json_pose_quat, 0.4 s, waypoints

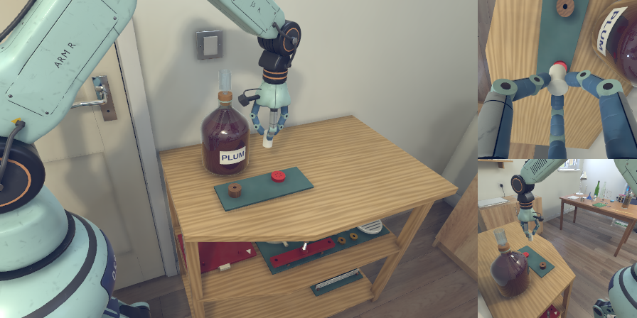R 529 164 209, -1 0 -100, 34 94 0, 21, tips 0 -18 146, 17 10 146, -16 9 146. Base. Camera 186 -448 628, 31 74 -59, 93 -37 2
{"arm": {"position": [0.529, 0.164, 0.209], "rotation": [0.003, -0.170, -0.985, 0.000], "gripper": 0.021, "thumb": [0.000, -0.018, 0.146], "index": [0.017, 0.010, 0.146], "middle": [-0.016, 0.009, 0.146]}, "base": [0.000, 0.000, 0.000]}

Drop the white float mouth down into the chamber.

{"arm": {"position": [0.516, 0.197, 0.303], "rotation": [0.004, -0.170, -0.985, 0.004], "gripper": 0.007, "thumb": [0.000, -0.010, 0.143], "index": [0.007, 0.004, 0.141], "middle": [-0.005, 0.002, 0.141]}}
